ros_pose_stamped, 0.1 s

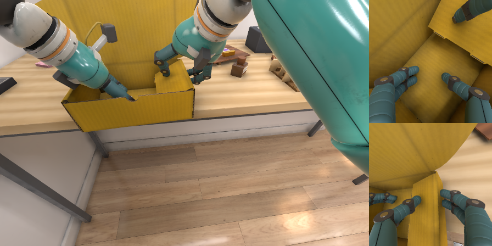R 522 -40 860, 57 29 -77, 8 -95 -30, 37, tips 0 -27 144, 12 26 145, -12 29 145. L 497 85 821, 39 -34 -86, -77 -63 -10, 45, tips 0 30 144, 12 -30 146, -12 -34 146. Base. Head -8 44. Camera 187 -11 1023, 72 -10 -69, -13 -99 0
right_pose: {position: {x: 0.5217, y: -0.0405, z: 0.8604}, orientation: {x: -0.941, y: 0.005, z: -0.300, w: 0.158}}
right_gripper: {position: 0.0370}
right_thumb: {thumb_x: 0.0000, thumb_y: -0.0267, thumb_z: 0.1436}
right_index: {index_x: 0.0115, index_y: 0.0258, index_z: 0.1449}
right_middle: {middle_x: -0.0115, middle_y: 0.0291, middle_z: 0.1453}
left_pose: {position: {x: 0.4970, y: 0.0848, z: 0.8214}, orientation: {x: 0.866, y: -0.423, z: 0.256, w: 0.069}}
left_gripper: {position: 0.0453}
left_thumb: {thumb_x: 0.0000, thumb_y: 0.0302, thumb_z: 0.1437}
left_index: {index_x: 0.0115, index_y: -0.0304, index_z: 0.1461}
left_middle: {middle_x: -0.0115, middle_y: -0.0339, middle_z: 0.1458}
base: {forward: 0.0000, left: 0.0000, turn_left: 0.000}
head: {pan: -0.133, tilt: 0.767}

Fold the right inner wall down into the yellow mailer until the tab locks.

right_pose: {position: {x: 0.5270, y: -0.0390, z: 0.8551}, orientation: {x: -0.949, y: -0.010, z: -0.297, w: 0.109}}
right_gripper: {position: 0.0199}
right_thumb: {thumb_x: 0.0000, thumb_y: -0.0187, thumb_z: 0.1426}
right_index: {index_x: 0.0115, index_y: 0.0168, index_z: 0.1439}
right_middle: {middle_x: -0.0115, middle_y: 0.0176, middle_z: 0.1439}
left_pose: {position: {x: 0.4972, y: 0.0861, z: 0.8052}, orientation: {x: 0.869, y: -0.424, z: 0.249, w: 0.065}}
left_gripper: {position: 0.0435}
left_thumb: {thumb_x: 0.0000, thumb_y: 0.0305, thumb_z: 0.1449}
left_index: {index_x: 0.0115, index_y: -0.0300, index_z: 0.1461}
left_middle: {middle_x: -0.0115, middle_y: -0.0296, middle_z: 0.1460}
base: {forward: 0.0000, left: 0.0001, turn_left: 0.000}
